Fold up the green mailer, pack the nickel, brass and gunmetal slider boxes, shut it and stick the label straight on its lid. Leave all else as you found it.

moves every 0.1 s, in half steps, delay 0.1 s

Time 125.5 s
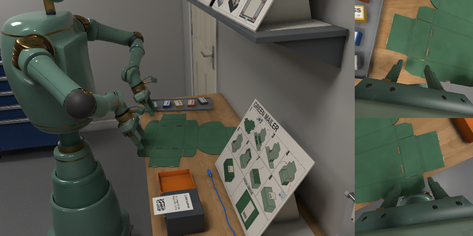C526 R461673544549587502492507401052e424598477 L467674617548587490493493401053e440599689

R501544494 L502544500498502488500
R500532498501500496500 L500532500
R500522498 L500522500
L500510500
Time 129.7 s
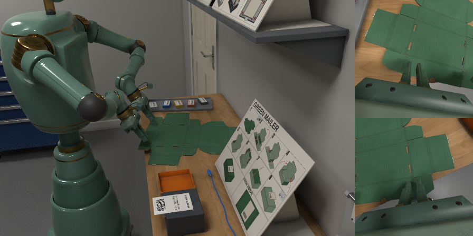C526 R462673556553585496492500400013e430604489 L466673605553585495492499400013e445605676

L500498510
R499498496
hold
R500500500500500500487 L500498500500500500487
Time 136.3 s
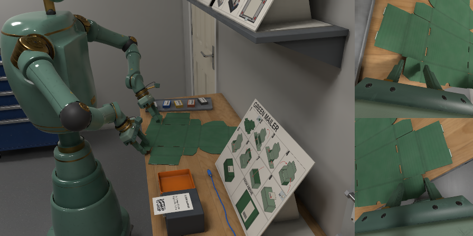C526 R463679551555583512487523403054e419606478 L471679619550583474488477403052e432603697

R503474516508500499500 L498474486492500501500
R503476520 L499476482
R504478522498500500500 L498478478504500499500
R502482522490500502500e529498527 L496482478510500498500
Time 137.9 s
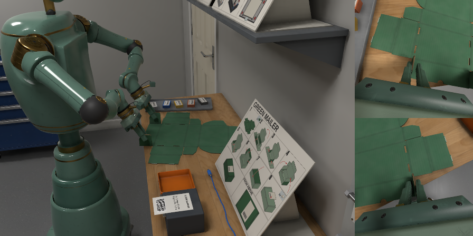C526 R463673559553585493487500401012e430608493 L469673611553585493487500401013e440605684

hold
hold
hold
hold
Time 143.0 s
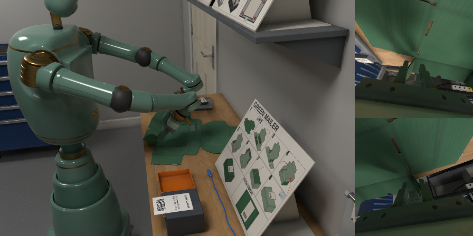C526 R476672556440580509486500401029e449609516 L483672610440580508487501401029e458606644

R542462483497500472505 L543462505493500473506
R551468477498500466500 L556466508492500467500
R558480474498500464503 L563478509492500465503
R564492471498502464500 L569490510492498465500e502484524
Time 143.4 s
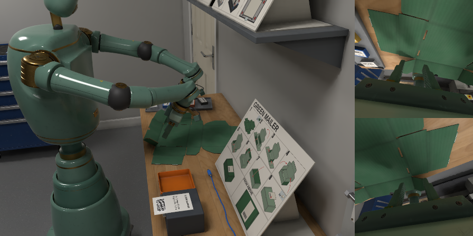C526 R486664551460591507486502401049e448603508 L494665612460591504487499401049e460600654

R566498468498502464503 L573498514492498465500e501490520
R564502469498500466500 L571502514492500465500e499498520
R560502471498500468500 L565502511492500467503e499500518
R545500478499500474500 L550500508494500475500
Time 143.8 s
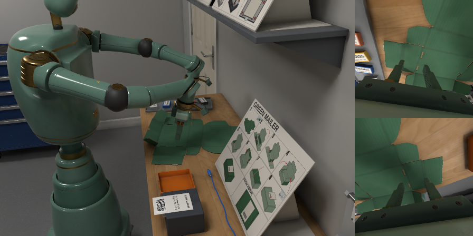C526 R500664545484599506486504401052e447603504 L509664615484599498487496401052e460598657

R528500485499500482500 L532500507497500482500
R513502492 L515500504
L504500501
hold
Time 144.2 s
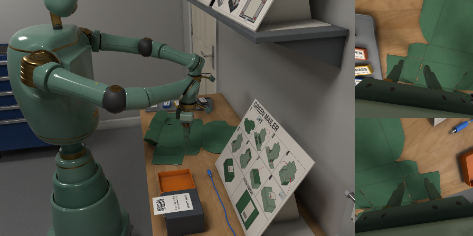C526 R506664542495600505486505401052e447603502 L515664616494600496487496401052e460598658

hold
hold
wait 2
R498498500 L496500501
hold
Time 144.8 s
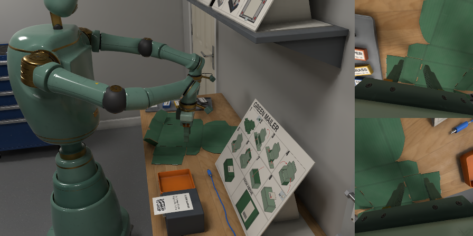C526 R506664542495600505486505401052e447603502 L515664616494600496487496401052e460599658

L498498500
hold
hold
R502518500502500500500 L502518500498498500500
R508538501504500499500 L506538501
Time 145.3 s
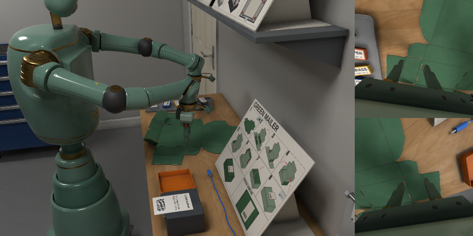C526 R506664542495600505486505401052e447603502 L515664616494600496487495401052e460599659

R512556500504498499500 L509556503496500501500
R514564500504498497500 L511562504496500499500
R508558501 L507558503498498498500
R502544502 L502544502
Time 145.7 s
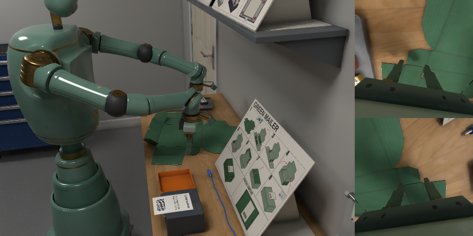C526 R509677542495600508487508401052e446609507 L517677617493600494488493401052e459605654

R500530500 L500530500
R500520500 L500520500
L500510500
hold
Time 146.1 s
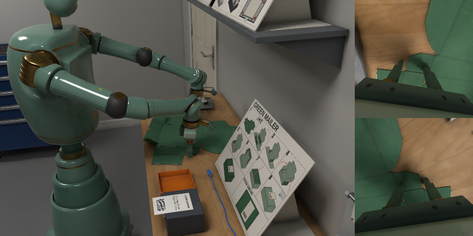C526 R509682542496600508487507401052e446612510 L517683617494600494488493401052e458608650

hold
R500504510 L498502490
R501502518 L497502482
R501502518 L495502483
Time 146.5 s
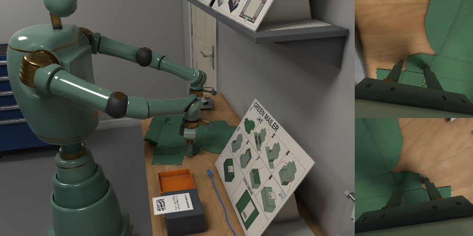C526 R509682543496600507487507401053e446612512 L517683615494600494489494401053e458608648

R500500512 L496500490
R499494508e504492497 L499494496
R501486506506500499500 L499486496496500501500
R501476506508500499500 L497476494492500501500
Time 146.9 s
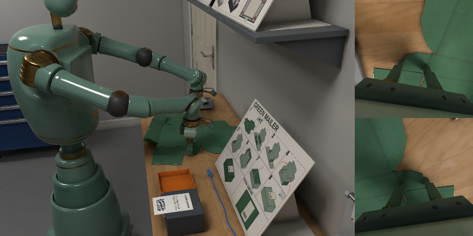C526 R509682544496600507487507401053e447611512 L517682614494600494488494401053e458608648

R499468508510500500500 L496468490490500502500
R498466514512500500500 L496466489488500502500
R501468516510500498500 L497466484488500502500
R501468520508498499500 L497468480490502502500
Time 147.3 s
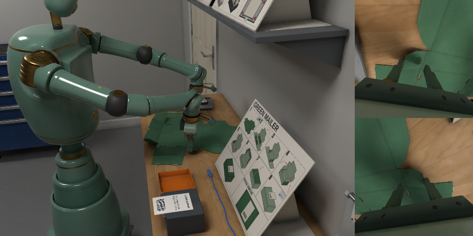C526 R509675546497599514487514402053e446609508 L517675613493599487489486402054e458606654

R501472520508498499500 L496472478
R500478512 L496480489496500501500
R497488496 L498488502e503490516
R497510480506500501500 L502510522494500501500
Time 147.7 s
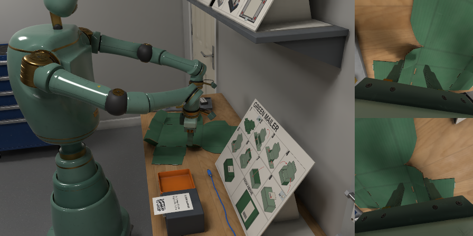C526 R510670548497598517488517402052e447608507 L516671611493599485489484402052e459605654

R495534468508500501500 L504532532492500501500
R496546476 L502546524494500501500
R497546492502500500500 L501546508
R499528508504500497500 L499528494498500498500
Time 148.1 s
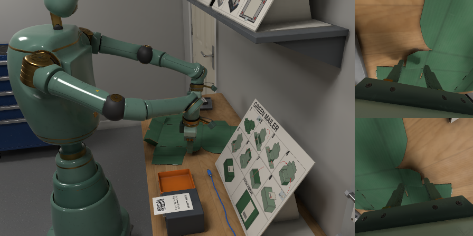C526 R509679543497598521488520403052e445612505 L517680616492598481489480403052e457608655

R500508514504502497500 L496508487496500499500
R500488514506500499500 L497488484494500499500
R500478512508500499500 L498478486492500501500
R503474516508500499500 L498474486492500501500
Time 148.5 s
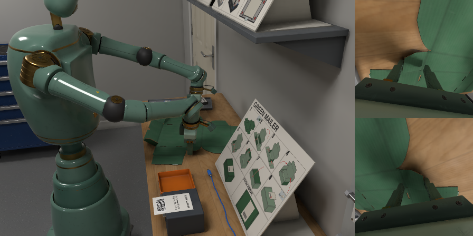C526 R509679545498597524488524404053e444613506 L517679613492597478489477403053e457609655

R501476520 L497476480
R502478524498500500500 L496478476502500500500
R502482524490500502500 L496482476510500498500
R502488524484500503500 L496488476516500497500
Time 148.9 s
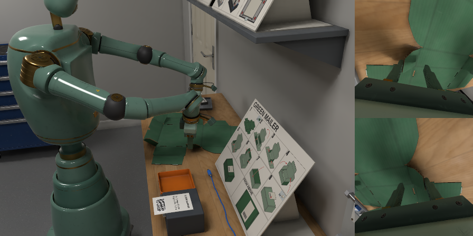C526 R510674549498597525488524404052e445611506 L516675609492597477489476404053e458607656

R502492526478500502500 L496494474520500499500
R502496526476500502500 L496498474524500498500
R504498524478500502472 L498498474522500496472
R506504509480500501500 L502504489520500497500
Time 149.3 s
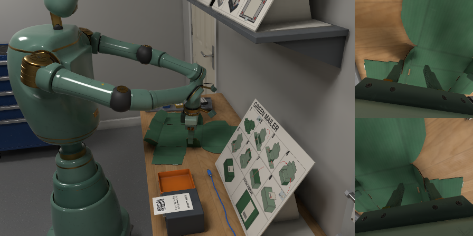C526 R511673555496600508487507401052e449607518 L516673603494600494489493401051e459604644

R507508495484500501460 L507508505516500497462
R504504485 L506508513
R499500484498500500500 L505502515
R498498488 L500496510
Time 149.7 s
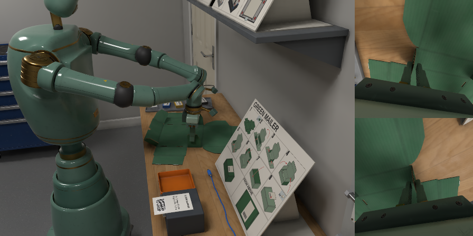C526 R512674553495600501487500401012e450607521 L517675605495600501489501401013e459604641

L499496504
hold
L500500500500500500487
hold
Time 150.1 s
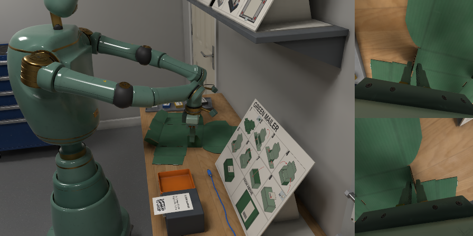C526 R511674552495600501487500401012e450607521 L517674606495600501488500401013e459604641

hold
hold
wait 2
R494494501500500498500e500492488 L496498501500500486500e505492550
R490490502499500496500 L490496502497500472500
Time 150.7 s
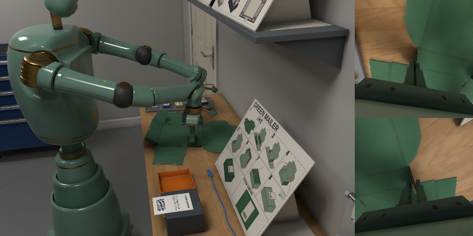C526 R511674552495600501487500401012e450606520 L517674606499600501489501401002e459603645

R486488502499500494500 L485496505496502466500
R484488503499500494500 L482496503494502467500
R484490501499500494500 L484498501494502467500
R484492501499500494500 L484498501496502464500
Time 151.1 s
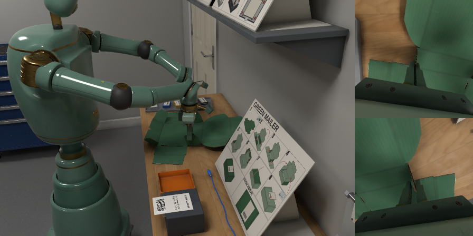C526 R508671553500600500487500401012e449606513 L514673606525597498489501401002e458602663

R482492503499500494500 L484498501496502464500
R482492501499500494500 L484500501496502464500
R482494501499500496500 L484500501496500464500
R480496503499500496500 L484502501496500464500
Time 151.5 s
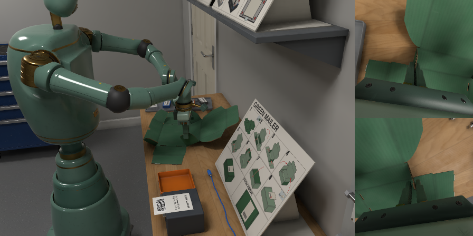C526 R504670553505600499487500401012e448605507 L511672607549587495489501401002e455604672

R480496503499500494500 L486502502496502464500
R480498503499500494500 L486502502496502464500
R488498500 L490502500496502476500
hold
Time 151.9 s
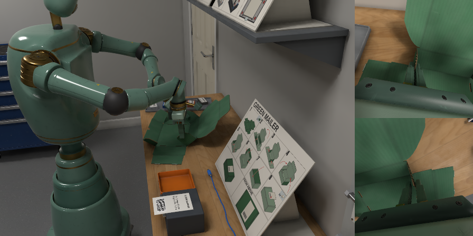C526 R501669554509600498487499401012e446605504 L509672607567574492488500401002e452608676

L502502500502500498500
R498500500500500500488
hold
hold
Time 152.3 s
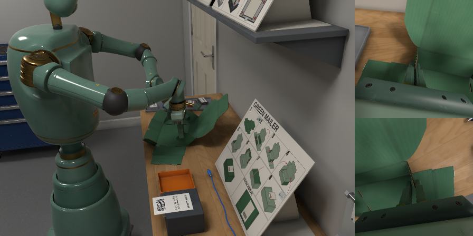C526 R501669554509600499487500401003e446605503 L508672607568573492488500401002e452609677

hold
R502500498500500500500
hold
hold
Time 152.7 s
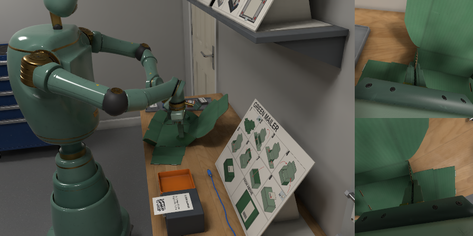C526 R501669554509600499487500401002e446606503 L508672606568573492488500401002e452609677

L503500506502500498522
L501496508500498498526
L492486510498494500500
L477472506494490501511
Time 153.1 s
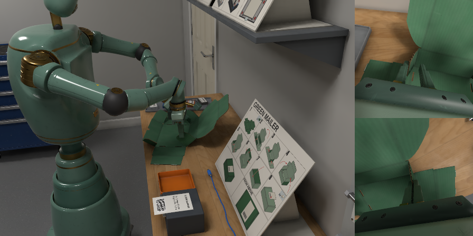C526 R501669554508600499487500401002e446606503 L508672608568573492489500401028e452609677

L458454505489480504500
R498500498 L444444504481472507509
R494502499498500488500 L437450501475462508500e499494508
R490506500496500476500 L436466493470454511507
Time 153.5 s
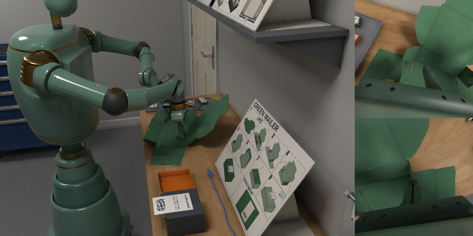C526 R500669554511599499487500401002e446606502 L497661609566575495510485402049e450608682

R488508500495498472500 L436486485466446514500
R488508500496498474500 L437500478462442515508
R488508502496500476500 L437506476460440515500
R488508502496500478500 L437508476460440515507
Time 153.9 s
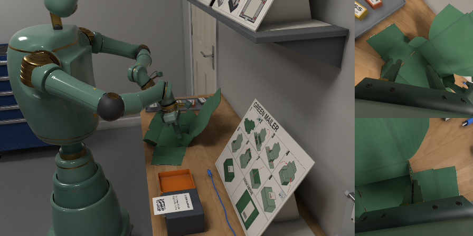C526 R498670554531595496487500401002e443608496 L483660605559581499550462422064e450613677

R488510502496498478500 L437508476460440515500
R488510500496498478500 L437508476460442515506
R490510500497500480500 L439508478462444515500
R490510502495500483500 L446506479466448514503
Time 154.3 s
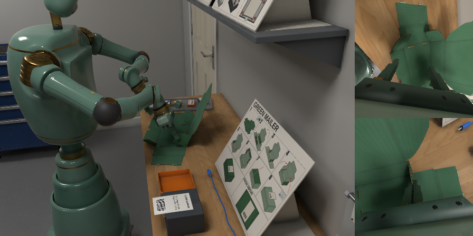C526 R497671554546589495487501401002e440610494 L471661600552586498577452458077e449619674

R492508501496500489500 L459506485473460511500
L472504489483474507500
L487502494490486504500
L496500499
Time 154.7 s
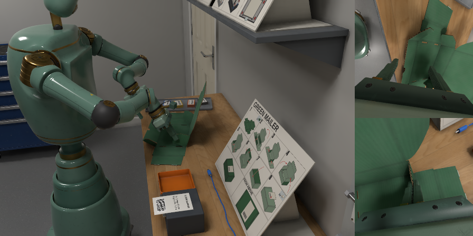C526 R496672554553585493487500401002e439612493 L463662597547588495588453489080e447623670

hold
hold
L510514498
L520532499
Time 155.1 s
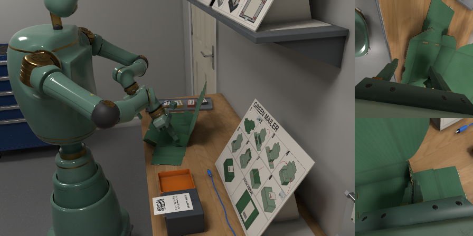C526 R496672554553585493487500401002e439612493 L463663597547588495588453490080e447623671

L526546498
L528550497
L524542496
L516528497500500500465
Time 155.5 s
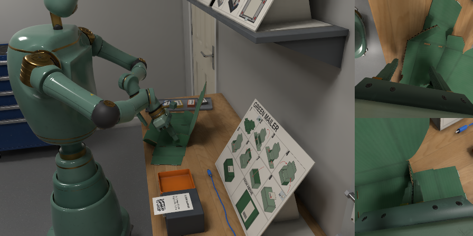C526 R496672554553585493487500401002e439612493 L469673596546588495588453490080e445627671

L508516499
L504508501
hold
L502500500
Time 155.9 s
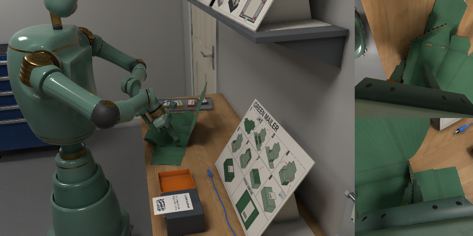C526 R496672554553585493486500401002e439612493 L471676596546589496588454490045e444628671

hold
L502498500500500498471
hold
hold
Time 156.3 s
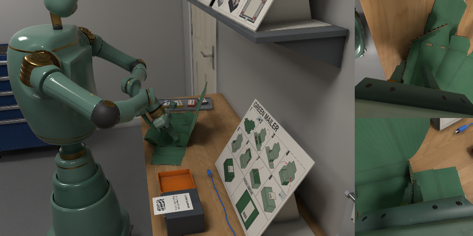C526 R496672554553585493486500401002e439612493 L471676596547588495588453489028e444628671

R498504502498498502500
hold
L500500500500500500484
hold
hold
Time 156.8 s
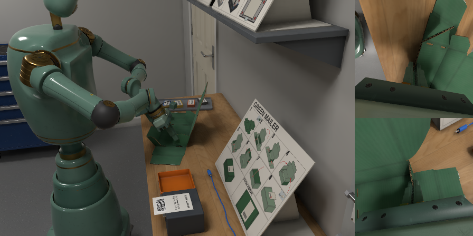C526 R496672554552585494487501401002e439612493 L472675596548588495587452489004e444628671

hold
L498506500500500512500
L502504502503498528500
L506502501505498540500
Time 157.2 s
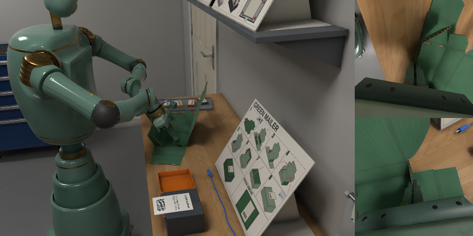C526 R496672554552585494487501401002e439612493 L472675596547588495587453488003e444628671

L508502501505498542500
L508504501505498542500
L508506501505496540500
R496506499497500496500 L508506501505496538500
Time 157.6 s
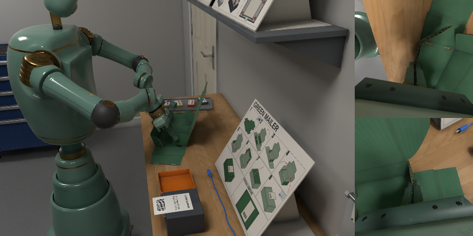C526 R496672554552585494487501401002e439612493 L474674596522598498597478487003e449622667

R494510499495500485500 L506508501504496536500
R490514500494500477500 L504508501503496530500
R490516500494500475500 L500508502501498520500
R490516500494500479500 L498510502500498512500
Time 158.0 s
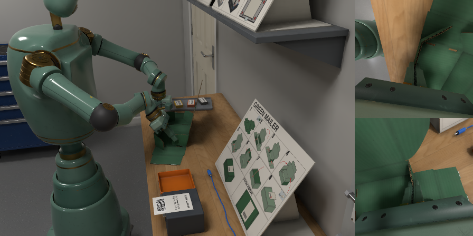C526 R494673555562578493487501401002e437615492 L476673595498600501599502487003e452619662

R492516499495500483500
R494514501496500489500
hold
hold
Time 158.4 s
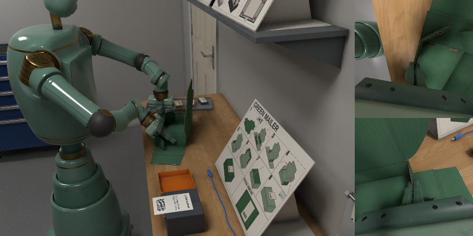C526 R493675555575566491487501401002e435620492 L477673595495600501599505487003e452618661

R498508498499500504500
hold
hold
L490506504500498502523
L489502504500498500528
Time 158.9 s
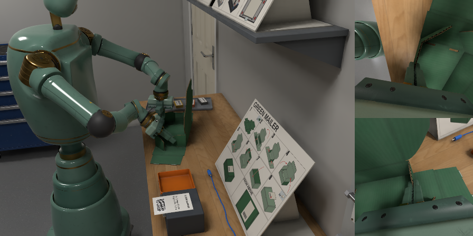C526 R493675555575566491488500401002e434620492 L477673595495600501599505487003e452618661

L493488507
L499472508500498502512
L507456519
L515448530498500498510
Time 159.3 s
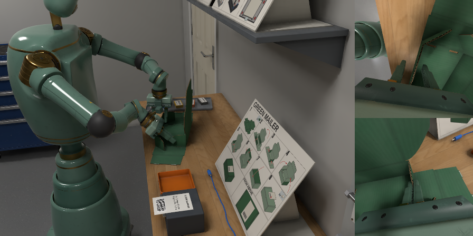C526 R493675555575566491488500401002e434620492 L475670597495600501599505488043e453615665

L526456544493500495500
L538472556491500493509
L548486565489500494500
L552494568488498492508
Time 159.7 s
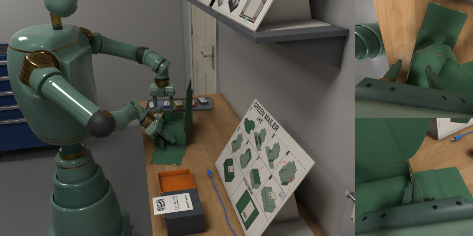C526 R493675555575566491488500401002e434620492 L481662606499600497599501488062e452612673

L552496568488498492500
L549496562488500492503
L537498546493500493500
L524498530495498495500
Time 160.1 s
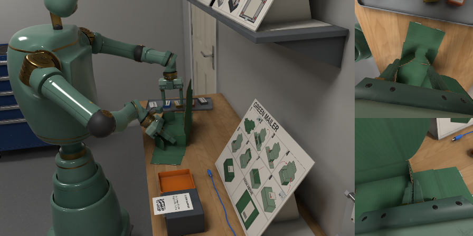C526 R493675555575566491488500401002e434620492 L492661620504599488599494489073e447613685

L511500514
L505500505500500498500
hold
hold
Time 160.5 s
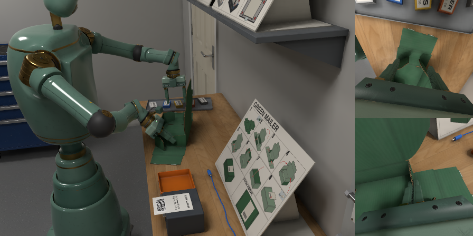C526 R493675555575566491488500401002e434620492 L495660625507599486599492490073e445613687

hold
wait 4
L502512500
L504528499500502500500
L504546501500504500500
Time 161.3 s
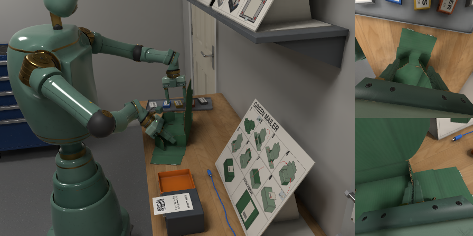C526 R493675555575566491488500401002e434620492 L495662624507599486599491489073e445614687

L506556501
L504550501500502500500
L502536498500502500488
L498518474
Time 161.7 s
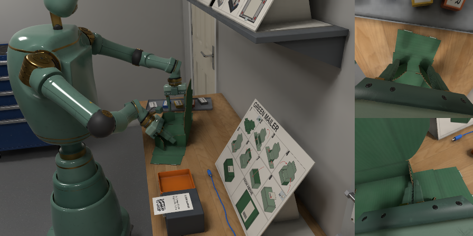C526 R493675555575566491488500401002e434620492 L496672625506599486599492487073e443619685

L493504448500500498481e510516466
L491500439
L490500441500500500504
L490500445
